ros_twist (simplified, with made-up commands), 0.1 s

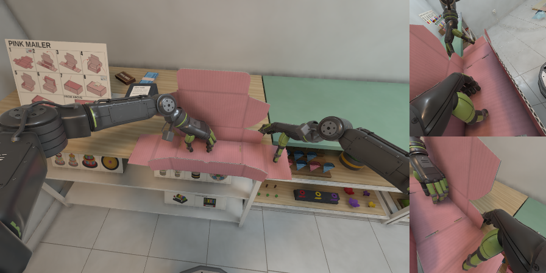R 555 -159 35, -15 39 -91, 88 48 7, 96, tips 15 -12 123, 21 106 124, 4 107 125, -13 107 122, -28 101 104. L 530 80 17, 0 0 -100, -17 99 0, 47, tips 16 -16 125, 21 -78 125, 4 -78 125, -12 -79 122, -28 -81 109. Base. Head 7 48. Camera 98 9 572, 66 8 -74, 12 -99 0

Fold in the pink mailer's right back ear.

right_twist: {linear: {x: -0.123, y: 0.037, z: 0.003}, angular: {x: -0.28, y: -0.08, z: 0.21}}
right_gripper: {position: 0.096}
right_thumb: {thumb_x: 0.000, thumb_y: 0.000, thumb_z: 0.000}
right_index: {index_x: 0.000, index_y: 0.000, index_z: 0.000}
right_middle: {middle_x: 0.000, middle_y: 0.000, middle_z: 0.000}
right_ring: {ring_x: 0.000, ring_y: 0.000, ring_z: 0.000}
right_little: {little_x: 0.000, little_y: 0.000, little_z: 0.000}
left_twist: {linear: {x: 0.000, y: 0.000, z: 0.000}, angular: {x: 0.00, y: 0.00, z: 0.00}}
left_gripper: {position: 0.032}
left_thumb: {thumb_x: 0.000, thumb_y: 0.000, thumb_z: 0.000}
left_index: {index_x: 0.000, index_y: 0.000, index_z: 0.000}
left_middle: {middle_x: 0.000, middle_y: 0.000, middle_z: 0.000}
left_ring: {ring_x: 0.000, ring_y: 0.000, ring_z: 0.000}
left_little: {little_x: 0.000, little_y: 0.000, little_z: 0.000}
cmd_vel: {linear: {x: 0.000, y: 0.000}, angular: {z: 0.00}}
head: {pan: 0.00, tilt: 0.00}
